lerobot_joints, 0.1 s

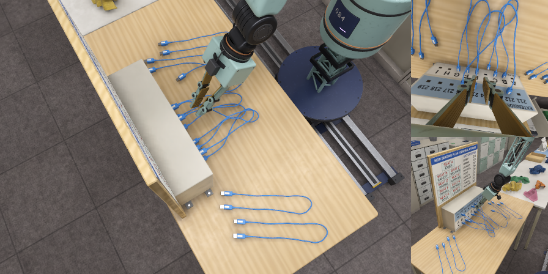R joints -6 39 123 14 -11 -9, 830 73 177, 50 1 -87, -2 100 0, 23. Torso joints 194. Camera 1017 463 1093, -15 -30 -94, -86 51 -2
{"j1.pos": -6.4, "j2.pos": 38.7, "j3.pos": 122.6, "j4.pos": 14.4, "j5.pos": -11.5, "j6.pos": -9.5, "grip.pos": 13, "t1.pos": 193.9}

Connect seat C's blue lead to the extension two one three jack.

{"j1.pos": -9.0, "j2.pos": 39.9, "j3.pos": 123.9, "j4.pos": 15.4, "j5.pos": -13.5, "j6.pos": -8.4, "grip.pos": 13, "t1.pos": 193.9}
